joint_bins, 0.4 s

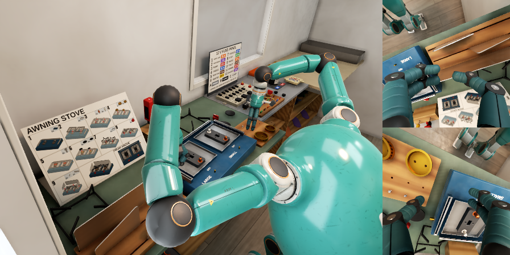R joints 143 79 -98 122 -64 76 125, 423 -161 134, -3 9 -100, -55 83 10, 86, tips 0 -52 145, 12 51 146, -12 51 146. L joints 144 120 -83 125 -62 109 115, 331 391 224, 0 0 -100, 25 97 0, 20, tips 0 19 129, 12 -18 131, -12 -18 131. Torso joints 347. Base. Camera -137 725 752, 62 -56 -55, -64 -76 5

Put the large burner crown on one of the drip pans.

111 168 120 155 95 130 102 174 128 128 128 128 128 128 128 128 128 128 128 128 128 128 128 128 41 128 128 128 128 128 128 128 128 128 128 128 128 128
